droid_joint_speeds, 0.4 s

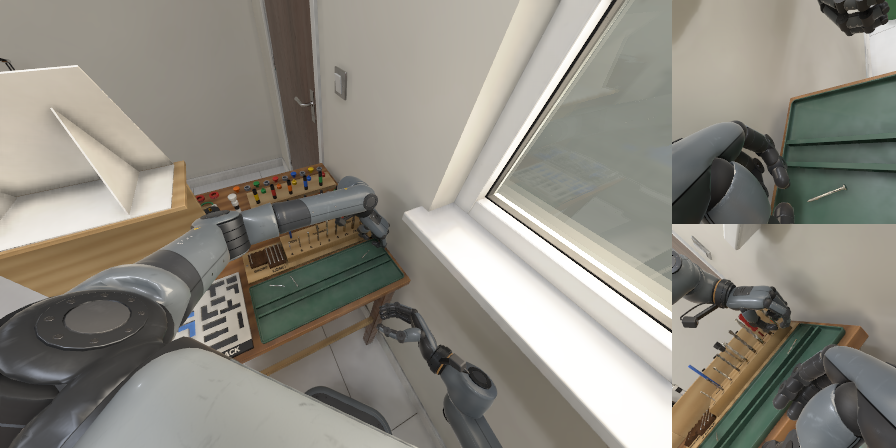R joints -22 30 -31 99 -59 29 155, 364 -19 57, -9 98 -17, 99 6 -16, 30, tips 17 23 123, 26 70 125, 6 70 124, -15 70 121. L joints 49 36 -55 79 79 -62 -56, 611 79 50, 14 14 -98, 6 99 15, 5, tips 17 -31 107, 25 -60 108, 6 -44 74, -13 -40 66. Torso joints 696. Base. Head 20 48. Camera 124 27 665, 63 23 -74, 34 -94 0

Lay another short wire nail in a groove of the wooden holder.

[0.00, 0.00, 0.00, 0.00, 0.00, 0.00, 0.00, 0.68, 0.000, 0.000, 0.000, 0.000, 0.000, 0.000, 0.000, 0.000, 0.000, 0.000, 0.000, 0.000, -0.11, 0.00, 0.07, 0.02, -0.06, 0.12, 0.45, 0.95, 0.000, 0.000, 0.000, 0.000, 0.000, 0.000, 0.000, 0.000, 0.000, 0.000, 0.000, 0.000, 0.000, 0.000, 0.000, 0.000, 0.00, 0.00]
